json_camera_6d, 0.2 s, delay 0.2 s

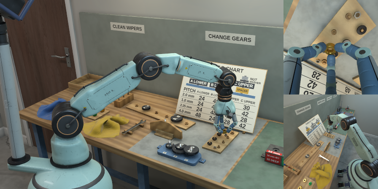R 372 157 1552, 8 91 41, -89 -12 44, 20, tips 0 -19 147, 15 9 146, -15 10 147. Base. Camera 863, -7 -91 -40
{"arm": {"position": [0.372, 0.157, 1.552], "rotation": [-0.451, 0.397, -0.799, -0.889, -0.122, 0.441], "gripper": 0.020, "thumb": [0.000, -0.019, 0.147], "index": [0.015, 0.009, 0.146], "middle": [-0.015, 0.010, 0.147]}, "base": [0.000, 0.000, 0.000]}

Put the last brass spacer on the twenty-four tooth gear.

{"arm": {"position": [0.317, 0.130, 1.527], "rotation": [-0.408, 0.401, -0.821, -0.910, -0.107, 0.400], "gripper": 0.005, "thumb": [0.000, -0.013, 0.144], "index": [0.010, 0.006, 0.144], "middle": [-0.009, 0.004, 0.145]}, "base": [0.000, 0.000, 0.000]}
